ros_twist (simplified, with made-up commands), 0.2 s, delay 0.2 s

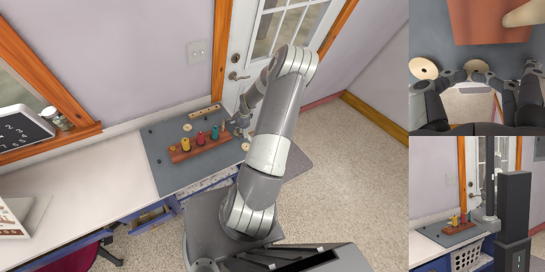R 552 -233 806, 3 0 -100, 99 10 3, 6, tips 0 -31 157, 30 108 170, 0 -1 156, -30 96 176. Base. Head -15 56. Camera 10 138 1661, 55 -14 -83, -25 -97 0

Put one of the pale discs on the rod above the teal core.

twist: {linear: {x: -0.004, y: 0.000, z: 0.029}, angular: {x: 0.00, y: 0.00, z: 0.00}}
gripper: {position: 0.045}
thumb: {thumb_x: 0.000, thumb_y: -0.033, thumb_z: 0.018}
index: {index_x: 0.000, index_y: 0.035, index_z: -0.025}
middle: {middle_x: 0.000, middle_y: 0.140, middle_z: 0.028}
ring: {ring_x: 0.000, ring_y: 0.084, ring_z: -0.054}
cmd_vel: {linear: {x: 0.000, y: 0.000}, angular: {z: 0.00}}
head: {pan: 0.00, tilt: 0.00}
